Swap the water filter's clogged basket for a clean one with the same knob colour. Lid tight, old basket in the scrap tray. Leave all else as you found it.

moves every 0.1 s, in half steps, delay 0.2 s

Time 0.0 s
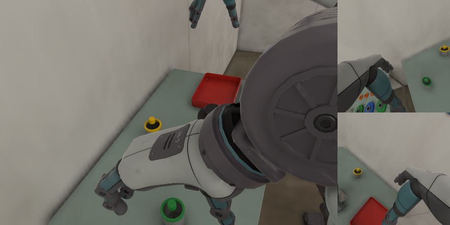C542 R528585453501600500403501525119t521486652i530630654m506630655e616572535 L491579288500600500597500474119t521514652i530370654m506370654e583598225

hold
R516506503500488500500t500503501i500497501m500496500 L503504515500516500500t500497501i500503501m500504500
R539518507500468500500t500507501i500493501m500493500 L511514539500540500500t500493501i500507501m500507500
R567530512500446500500t500510501i500490501m500490500 L519522562500566500500t500490501i500510501m500510500
R589540516498428500500t500510500i500490500m500490500 L524526578500582500500t500490500i500510500m500510500
R600546518498418500500t500510500i500491500m500489500e633552551 L523528584500590498500t500490500i500509500m500511500
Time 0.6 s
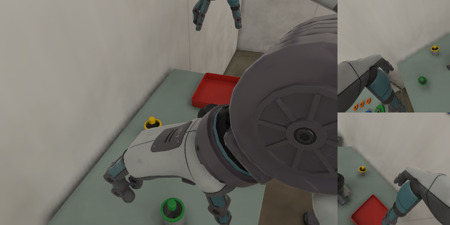C542 R536588454501600501400500504108t522494653i530621655m506623654e625577540 L492582295499600500587501451108t522506653i530378655m506377654e582600226

R604548519498416500500t500510500i500490500m500489500e635546541 L523530588500592498500t500490500i500509500m500511500
R602548519498416500500t500510500i500490500m500489500e627538529 L523532588500594498500t500490500i500510500m500511500
R600548518498416498500t500511500i500490500m500490500e614530521 L523532586500594498500t500494500i500510500m500505500
R587540516498428498500t500511500i500490500m500490500 L523530586500594498500t500492500i500503500e429516568
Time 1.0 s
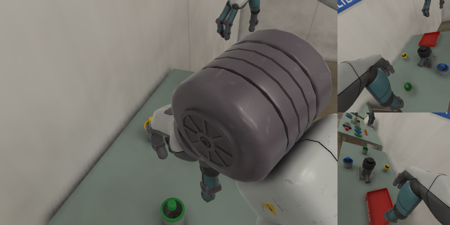C542 R557598458499600501415500448082t522507653i530608655m506609654e651586548 L498588312499600500539500408082t522494653i530391655m506391654e571607235

R567530510498446498500t500510500i500490500m500490500 L525532588498594498500t500499500m500501500e436492561
R540516505496466497500t500510500i500489500m500489500 L525530586498594498500t500498500i500502500m500505500e444468553
R516508503t500509500i500494500m500489500 L525532586499592496500t500495500i500504500m500502500e443458555
Rt500508500i500494500m500495500 L523530586501592496500t500484499i500510499m500504499e445448557
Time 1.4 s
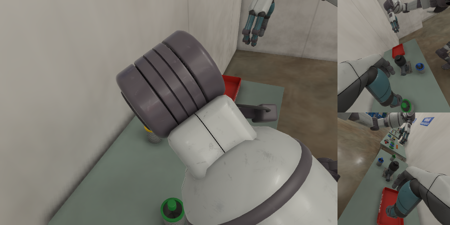C542 R571604460499600500442500418055t522520653i530595655m506595655e666589550 L503594330498600500473499404073t522489653i530395655m506395654e557607248

Rt500502500i500496500m500497500 L523530588500592498500t500499500i500501500m500501500e443444565
Rt500503500 L523528586500592500500m500501500e444438571
R502500500500500500500t500503499i500496499m500497499 L525530586500592500500i500496500e447432576
R502500500t500501500i500499500m500499500 L524528582500588498500e453424577
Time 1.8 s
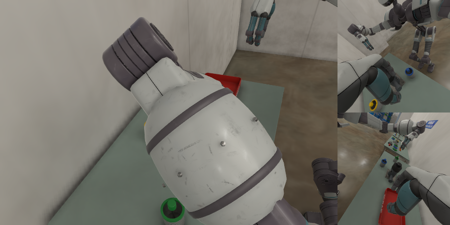C542 R571604460500600500443500418043t522526653i530589655m506589655e665589550 L507601348499600500419499441065t522483653i530399655m506397654e546596260

L522526579500584498500e462406576
Ri500501500 L522526577500582500500e469386578
L524526580500586500500e477370591
Rt500501500 L524530582500590500500e483372607
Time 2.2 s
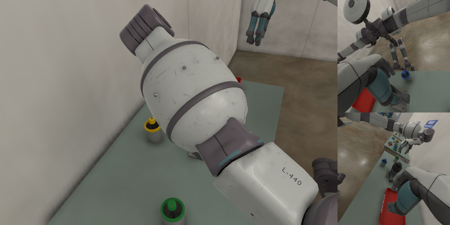C542 R571604460500600500443500418041t521527653i530588655m506588654e666589550 L512606365500600500400500500068t522486653i530398655m506397654e537577277

L523528586500592500500e489384614
L522528577500584502500e494410609
L519522562500570502500e498438587
L513514541502550500500e502460555
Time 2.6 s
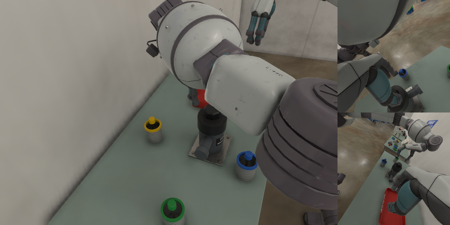C542 R571604460500600500443500418040t521528653i530588655m506588654e666589550 L517613382500600500420501560068t522486653i530398654m506397654e535554299

L506508521502524500500
hold
hold
L500500500500500500500
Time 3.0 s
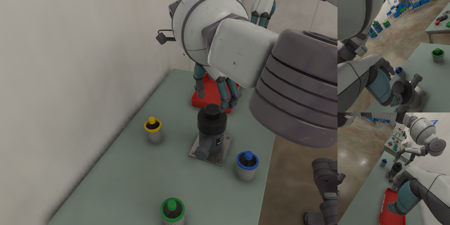C542 R571604460500600500443500418040t522528653i530588655m506588654e666589550 L519615387500600500435500576068t522486653i530398654m506397654e535549307

hold
hold
hold
hold
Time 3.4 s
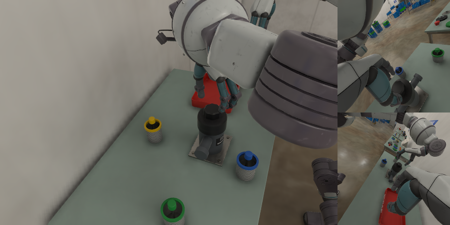C542 R571604460500600500443500418040t521528653i530588655m506588654e666589550 L519615388500600500435500576068t522486653i530398654m506397654e535549307

L500514500t500496500i500503500m500503500
L500528502t500494500i500505500m500505500
L500538502i500505500
L500538502t500496500i500505500m500505500e495512503
L502536500t500496500i500505500m500505500
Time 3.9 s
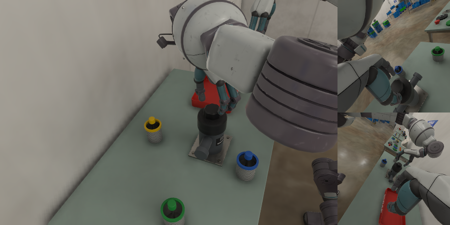C542 R571604460500600500443500418040t521528653i530588655m506588654e666589550 L519619388500600500435500576059t522481653i530402655m506402654e534552307

L502528502i500505500m500505500
L502516500t500496500i500505500m500505500
L500506500t499496500i501500500m500505500
Lt500501500i500499500m500505500
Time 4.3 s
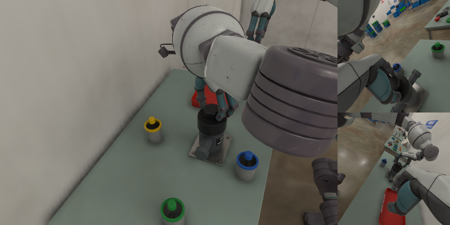C542 R571604460500600500443500418040t522528653i530588655m506588654e666589550 L519625388500600500435500576050t522478653i530407655m506408654e533554308

Lt500496500i500504500m500501500
Lt501485497i499511498m500504498
Lt502475495i499516497m500507498
L500500500500498500500t502473493i500517496m500508497
L500500500500486500500t502473494i500519496m500509498
L500500500500470500500e502500490
L500500500500452500500
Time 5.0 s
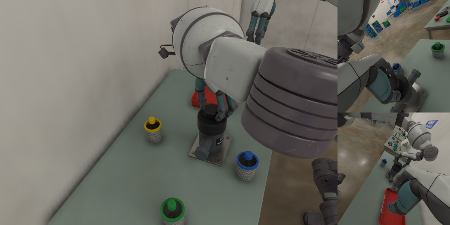C542 R571604460500600500443500418040t521528653i530588655m506588654e666589550 L519625388500600500434500575045t521475653i530409654m506410654e533554307

L502500500502434500500t506473494i498518496m500510498e505500470
L504500501502412500500t510473494
L504500501502394500500t512473494e517502428
L504500501502386500500e521518408
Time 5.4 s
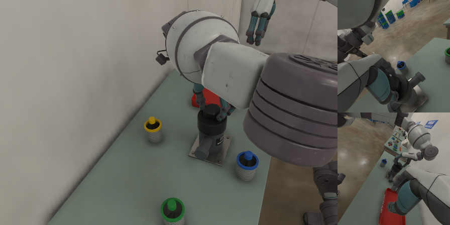C542 R571604460500600500443500418040t521528653i530588655m506588654e666589550 L519625388500600500411500546045t515475653i532410654m505410654e534554301

L502500500502384500500
L502502498502384500500m501506498e531544384
L502502498502386500500
L502502498502386500500e553508390
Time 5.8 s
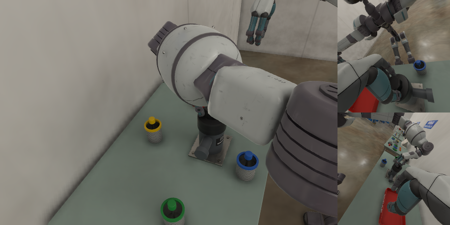C542 R571604460500600500443500418040t521528653i530588655m506588654e666589550 L519625388499600499409499459045t523476653i531410654m505413654e539559282

L504502501502388500500e560480403
L504502501504398501500e561464422
L504502501504408503500
L504502501502418502500
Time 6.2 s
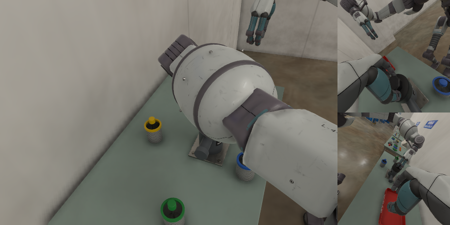C542 R571604460500600500443500418040t521528653i530588655m506588654e666589550 L519625388500600499457499410045t522476653i531410654m505412654e550556264

L504502503502432502500e540444479
L504500503502442500500
L504502503500446502500e533426508
L504502503500448502500e524444513
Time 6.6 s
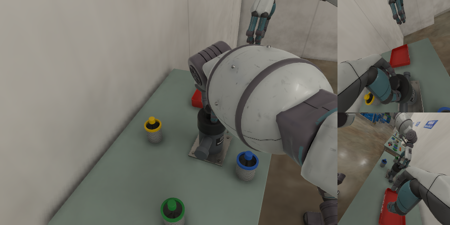C542 R571604460500600500443500418040t521528653i530588655m506588654e666589550 L519625388500600500511500401045t522476653i531410654m505412654e558545258

L504502503498448502500e513470506
L504502503500446502500e504494501
L504502503500444502500e493508503
L503502505500442502500e483522505
